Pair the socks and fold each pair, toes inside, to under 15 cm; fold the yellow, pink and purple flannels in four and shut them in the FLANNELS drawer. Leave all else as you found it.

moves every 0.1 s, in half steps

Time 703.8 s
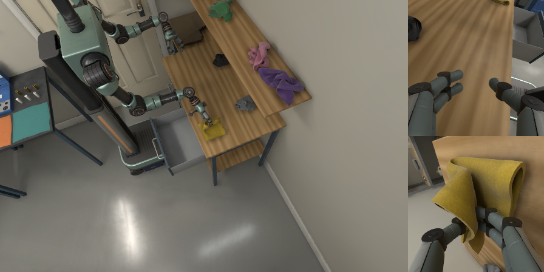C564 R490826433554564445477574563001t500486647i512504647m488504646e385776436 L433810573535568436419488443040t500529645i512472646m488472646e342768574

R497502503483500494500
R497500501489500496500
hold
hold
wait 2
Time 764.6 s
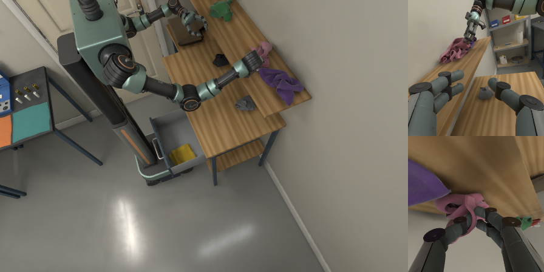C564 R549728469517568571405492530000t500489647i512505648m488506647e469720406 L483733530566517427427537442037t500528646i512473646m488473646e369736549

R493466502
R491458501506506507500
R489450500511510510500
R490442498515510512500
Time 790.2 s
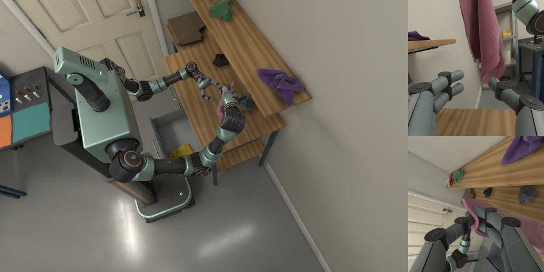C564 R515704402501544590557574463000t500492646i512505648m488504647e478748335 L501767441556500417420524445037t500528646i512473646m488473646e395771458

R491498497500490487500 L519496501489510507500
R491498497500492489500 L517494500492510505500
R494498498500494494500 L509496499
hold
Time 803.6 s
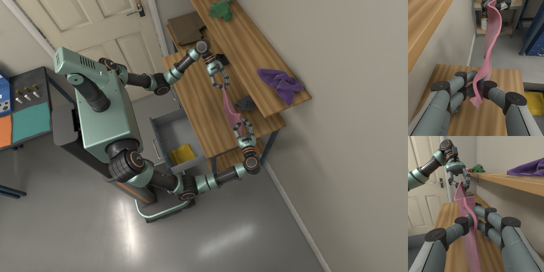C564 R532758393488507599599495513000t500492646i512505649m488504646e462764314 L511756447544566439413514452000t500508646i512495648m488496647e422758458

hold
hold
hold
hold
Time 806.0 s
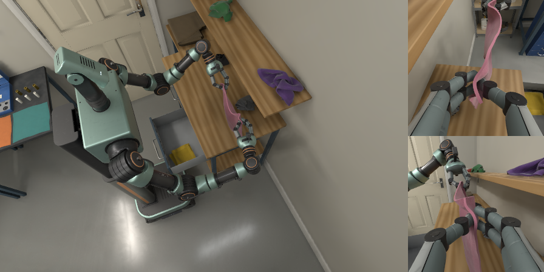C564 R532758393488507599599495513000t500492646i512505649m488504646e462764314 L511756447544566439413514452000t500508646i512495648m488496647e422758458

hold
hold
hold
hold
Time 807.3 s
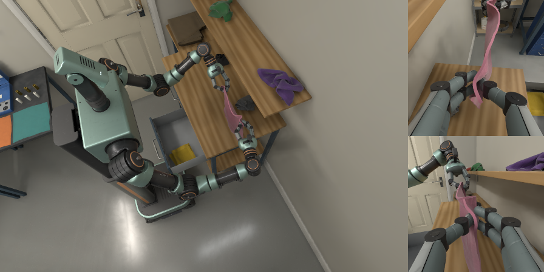C564 R533763392488507599599495513000t500492646i512505649m488504646e463764314 L513762447544566439413513452000t500508646i512495648m488496647e421759456

R511534493 L509536499
R509534493 L507538498
R509534493 L507538498
R508532495 L507536498
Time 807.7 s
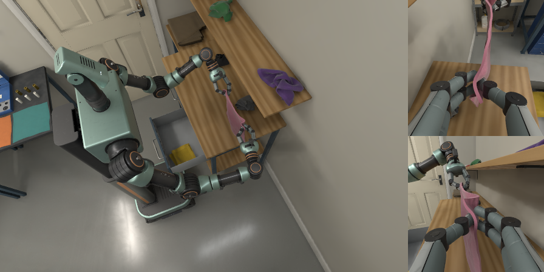C564 R536771391487507599599495513000t500492646i512505649m488504646e465762315 L515770446544566439413514452000t500508646i512495648m488496647e420760455

R500526494 L499528497
R489520494 L489522496
R483518494 L482516496
R483516494 L483516494
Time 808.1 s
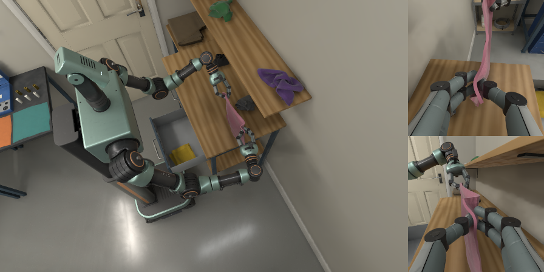C564 R535776390488507599599495513000t500492646i512505649m488504646e465763315 L514776446544566439413514452000t500508646i512495648m488496647e418762454

R483518494 L485518494
R485516494 L485518494
R481514493 L481514495
R477512494500498500500 L475510493
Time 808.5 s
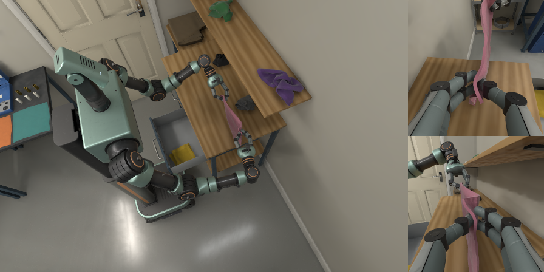C564 R532780388488507599599495513000t500492646i512505649m488504646e462765314 L511779445544566439413514452000t500508646i512495648m488496647e415765452

R473510492 L474510490
R472510490 L474510490
R474510490 L474510490
R476510491 L474510490
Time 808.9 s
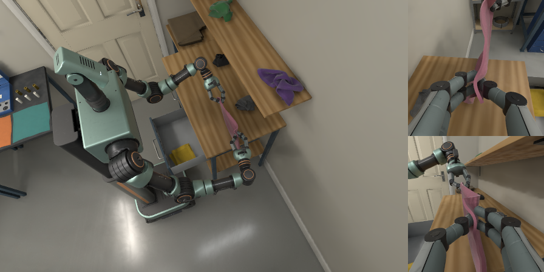C564 R527783387487507599599495514000t500492646i512505649m488504646e458767311 L506782443544566439413514452000t500508646i512495648m488496647e409768451

R474508490 L474508490
R472506490 L473506492
R472506490 L471506491
R472504490 L472506490
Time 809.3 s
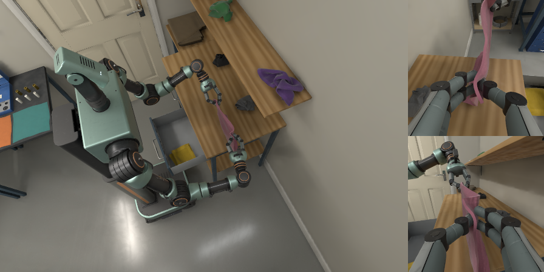C564 R522785385487507599599495514000t500492646i512505649m488504646e452770308 L501784441544566439413514452000t500508646i512495648m488496647e404771450

R472504490 L472506490
R474504490 L476504491
R483502494 L482502496
hold
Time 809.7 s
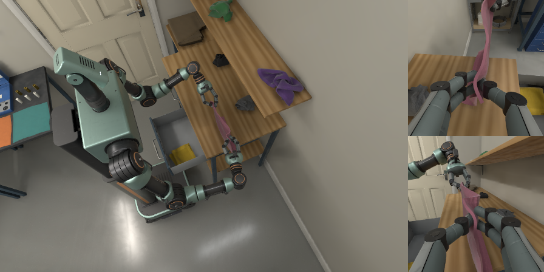C564 R517786383487507599599495514000t500492646i512505649m488504646e448771305 L496785439544566439413514452000t500508646i512495648m488496647e400773449

hold
L500498500
hold
hold
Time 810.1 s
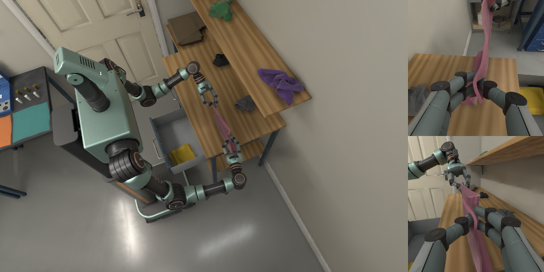C564 R517786383487507599599495514000t500492646i512505649m488504646e448771305 L496785439544566439413514452000t500508646i512495648m488496647e400773449

hold
hold
hold
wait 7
R491510497 L489510496
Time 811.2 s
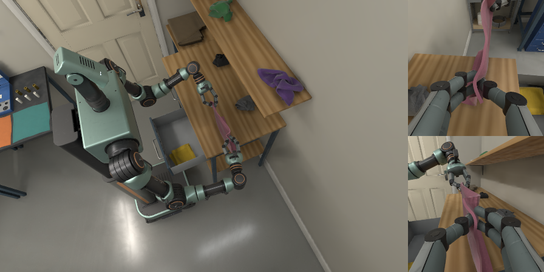C564 R517786383487507599599495514000t500492646i512505649m488504646e448771305 L496785439544566439413514452000t500508646i512495648m488496647e400773449

R481522493 L481522493
R475528493 L476528491
R475526493 L475528493
R476526491 L477526494
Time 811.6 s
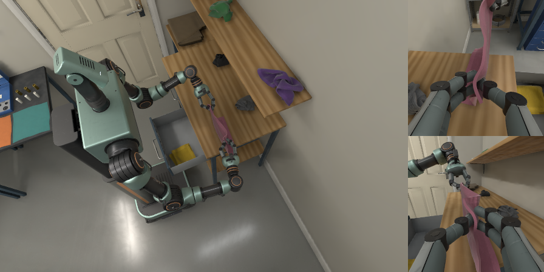C564 R513792381487507599599495514000t500492646i512505649m488504646e445772304 L491792437544566439413514452000t500508646i512495648m488496647e394775447

R476528491 L477526492
R477528492 L477526492
R477528492 L476528491
R476526491 L476526491
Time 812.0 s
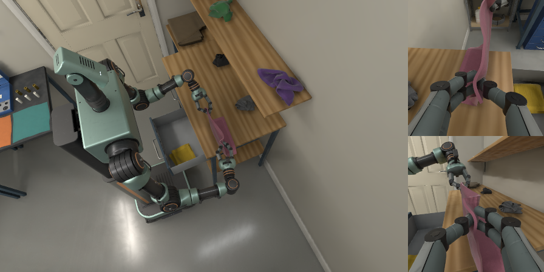C564 R508798379487507599599495514000t500492646i512505649m488504646e441773303 L487798435544566439413514452000t500508646i512495648m488496647e389776445

R476526491 L476526491
R477524492 L477524494
R479522494 L477524494
R479520494 L481520493
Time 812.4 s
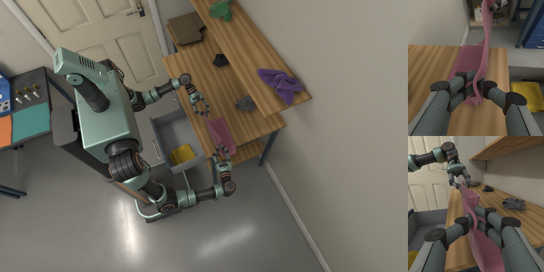C564 R504804378487507599599495514000t500492646i512505649m488504646e438774302 L483803434544566439413514452000t500508646i512495648m488496647e383777444

R479520492 L479522492
R479520492 L479520492
R481520493 L479520492
R479522492 L481522493
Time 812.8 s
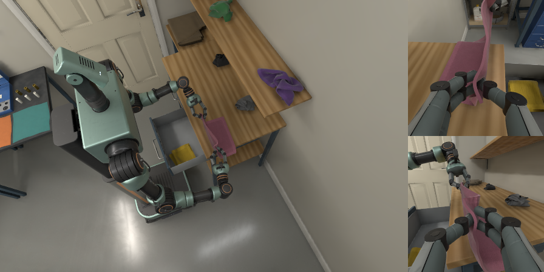C564 R500808376487507599599495514000t500492646i512505649m488504646e436775302 L479808432544566439413514452000t500508646i512495648m488496647e379778442

R481520493 L481522493
R487512495 L488512498
L494502500
hold
L498498499
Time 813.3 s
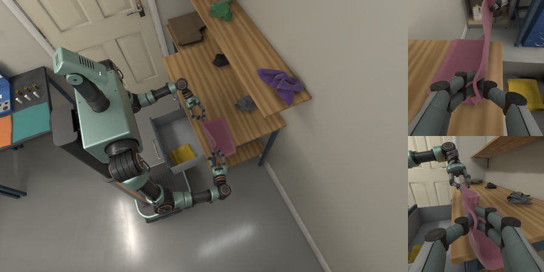C564 R498811376487507599599495514000t500492646i512505649m488504646e434775302 L477810432544566439413514452000t500508646i512495648m488496647e376778441

hold
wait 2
R509502503493502502500 L509502503499498504500
R521504508485504505500 L523506508497496509500
R526504512483506506500 L528508510496494511500
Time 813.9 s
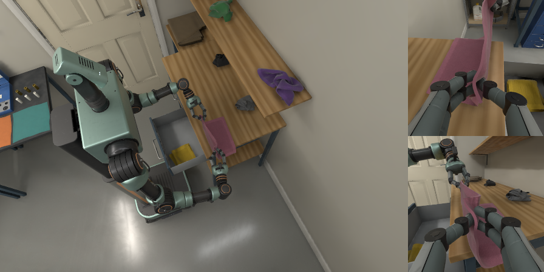C564 R500812376488512599599497513000t500492646i512505649m488504646e435775302 L479811433543567439413510451000t500508646i512495648m488496647e380778441

R526506512483506505500 L528508510496494511500
R524506511483506505500 L526506512494496511500
R523506508483506505500 L524506511495496509500
R521508508483504505500 L522510510497496508500
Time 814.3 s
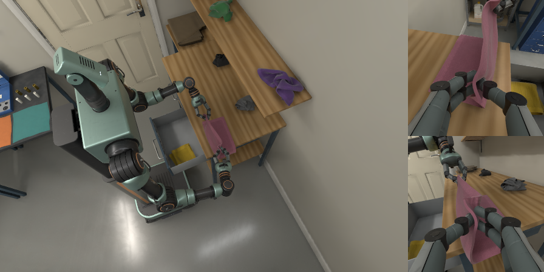C564 R506814379491523597600502508000t500492646i512505649m488504647e437775304 L485813435539567437415501448000t500508646i512495648m488496647e388777443

R519510507485504505500 L519512507497496508500
R517514506488504504500 L519512505497496508500
R517514506488504504500 L519514505497496508500
R517512506486504503500 L519516507497496508500
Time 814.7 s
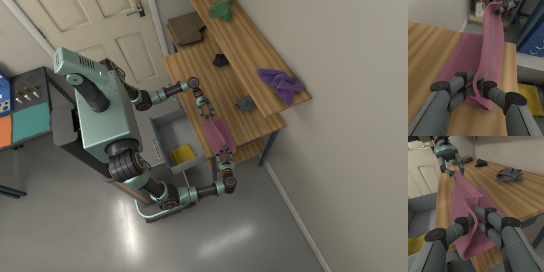C564 R510817380493532594600506505000t500492646i512505648m488504647e440774306 L490816436537568437416495446000t500508646i512495648m488496647e394775444

R517512506486504503500 L518516509495496507500
R517514506488504504500 L518514509495496507500
R515514506488504504500 L519514507497496508500
R513516505 L515516506
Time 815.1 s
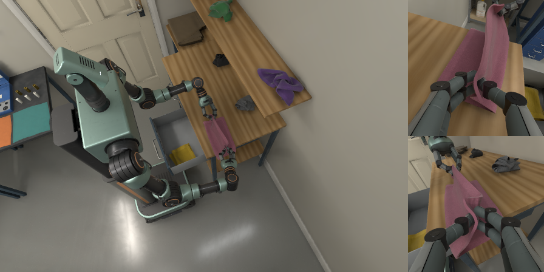C564 R514820381494541591599510502000t500492646i512505648m488504646e443774309 L494820438535568436418489443000t500508646i512496647m488496647e400773446

R513518505 L511520504
R513522505 L513520505500500500500
R513522505498500499500 L513522505
R511522504 L512520507
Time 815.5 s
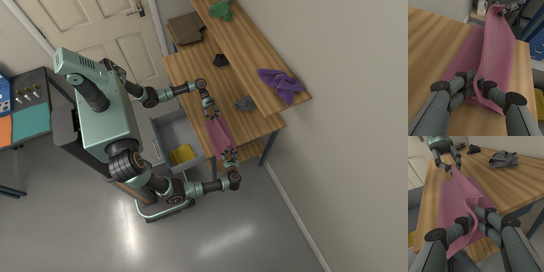C564 R517825383494542591599510501000t500492646i512505648m488504646e448772312 L497825439535568436418488443000t500508646i512496647m488496647e404772447

R511520504 L511520506
R506510502 L508510503
hold
hold
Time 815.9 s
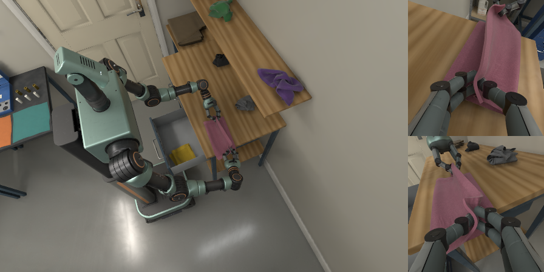C564 R519828383495543590599510501000t500492646i512505648m488504646e451771314 L499828440535568436418488443000t500508646i512496647m488496647e407770447

hold
R497498501
hold
R499498502
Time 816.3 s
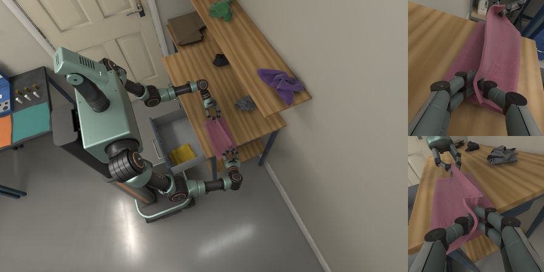C564 R519828383495543590599510501000t500492646i512505648m488504646e450771314 L499828440535568436418488443000t500508646i512496647m488496647e407770447

L499498502
hold
hold
R497498501 L498498499
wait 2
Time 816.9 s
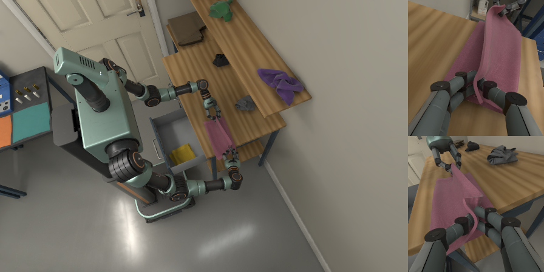C564 R519828384495543590599510501000t500492646i512505648m488504646e451771315 L499828440535568436418488443000t500508646i512496647m488496647e407770447

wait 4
R502498501t500518489i500484490m500488493 L502498501t500481489i500515492m500513493
R508498503t500502496i500500496m500503498 L506498502t500497496i500499497m500498498
R508496503t500485500i500517499m500517500 L509498503t500515500i500485499m500483500
R506498502t500480501i500517499m500518501 L508498503t500520500i500479499m500479500
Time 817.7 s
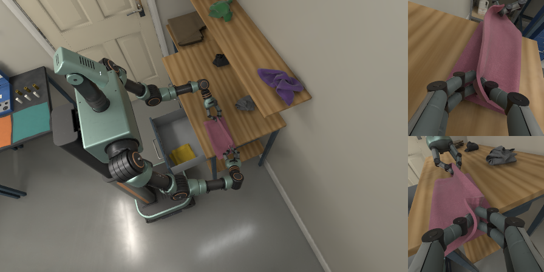C564 R520828384495543590599510501003t500489644i512508646m488508645e452771316 L501828440535568436418488443002t500510644i512492646m488491646e409769448

R504498501t500480501i500521500m500521501 L507496505t500521501i500479500m500479501
R506496500t500490500i500512500m500512500 L505496504t500510500i500488500m500489500
R507496498t500497500i500506500 L504496506t500503500
R505496498m500502500 L504496506
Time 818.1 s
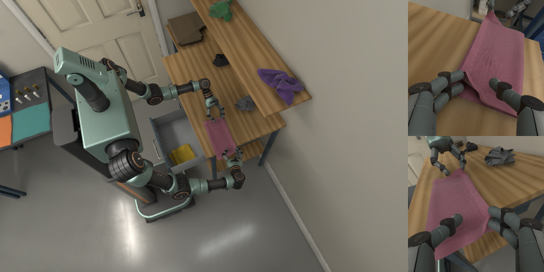C564 R522828384495543590599510501039t500471645i512527647m488527646e454770316 L502828441535568436418488443039t500529645i512473646m488473646e411768449

Rt500501500 L502496505
hold
hold
R498498499
hold
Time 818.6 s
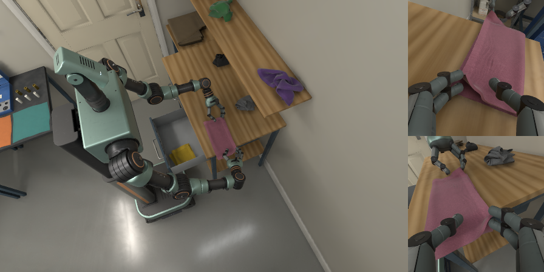C564 R522828384495543590599510501039t500471645i512527647m488527646e454769316 L503827442535568436418488443039t500529646i512472646m488472646e411768449

hold
hold
R501496492 L496496511
R504496482 L492494523
R505496476 L490494528
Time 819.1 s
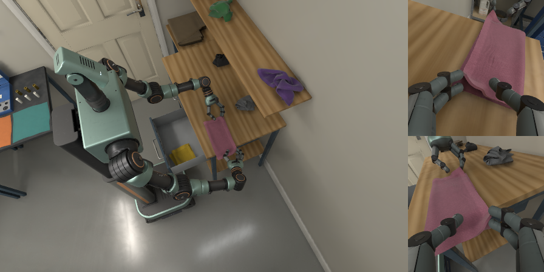C564 R523828382495543590599510501039t500471645i512527647m488527646e455769315 L502827445535568436418488443039t500529646i512472646m488472646e411767451

R505496476 L490494526
R505496476 L492494527
R506494479 L492496527
R506496479 L490496526
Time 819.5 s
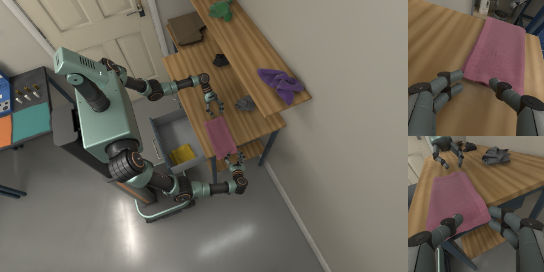C564 R525827377495543590599510501039t500471645i512527647m488527646e456768313 L501826451535568436418488443039t500529646i512472646m488472646e411766454

R505496476 L488492526
R499494474 L479478527
R493494472 L470464529
R490492471 L463458531
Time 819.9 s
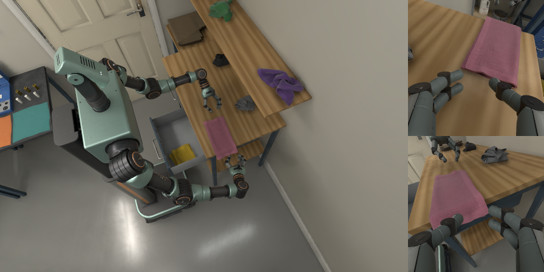C564 R525827372495543590599510501039t500471645i512527647m488527646e456768310 L496821457535569436418488443039t500529646i512472646m488472646e407767458

R490492471 L461458530
R491494471 L464460529
R494494470 L465460530
R492494469 L463460531
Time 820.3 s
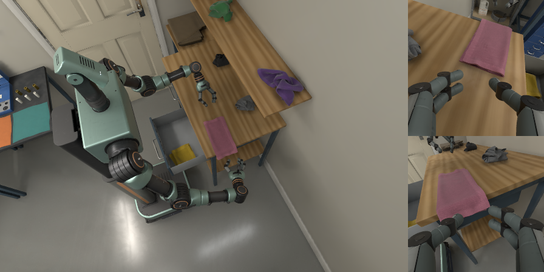C564 R524826365495543590599510501039t500471645i512527647m488527646e454768305 L489813464535569436419489443039t500529646i512472646m488472646e399768463

R491494473 L464462527
R494494483 L477474517
hold
hold
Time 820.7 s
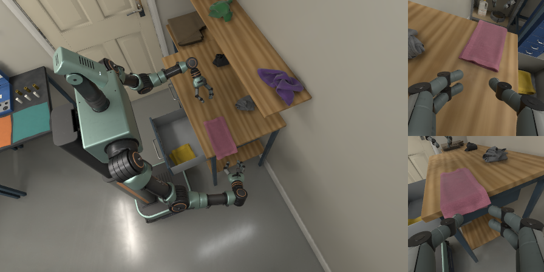C564 R523825362495543590599510501039t500471645i512527647m488527646e453768302 L485809467535568436418488443039t500529646i512472646m488472646e394767467

hold
L498498499
hold
R496496499
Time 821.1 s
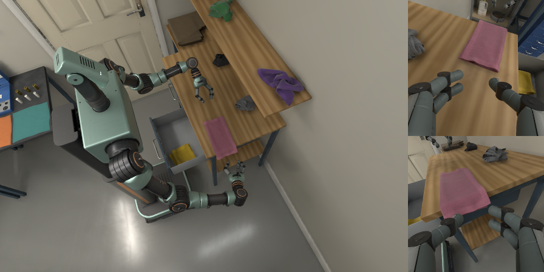C564 R523825363495543590599510501039t500471645i512527647m488527646e453768302 L485809467535568436418488443039t500529646i512472646m488472646e394767467

R497496497 L496498500
hold
L498498499
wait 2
R497502501500494487500t500491500i500509500m500509500
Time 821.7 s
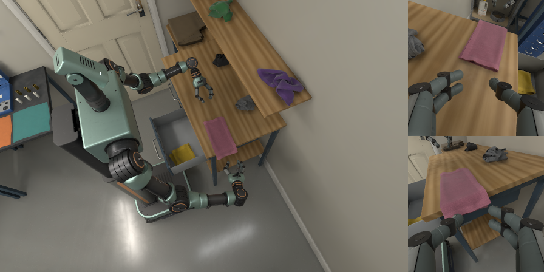C564 R523825362495543590599510501039t500471645i512527647m488527646e453768302 L485809467535568436418488443039t500529646i512472646m488472646e394767467

R495506502502490473500t500483500i500517500m500517500
R494506504502488467500t500480500i500520500m500520500
R493506506502488467500
R496506505502488467500
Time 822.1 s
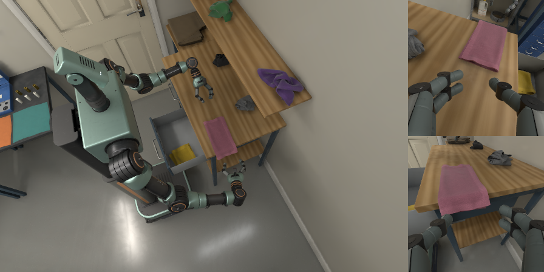C564 R522827363496543590599489509077t500452646i512546647m488546647e452769302 L485809467535568436418488443039t500529646i512472646m488472646e394767467

R494508504501488468500
R494508504501486468500
R494508504502486467500
R496506505502488467500
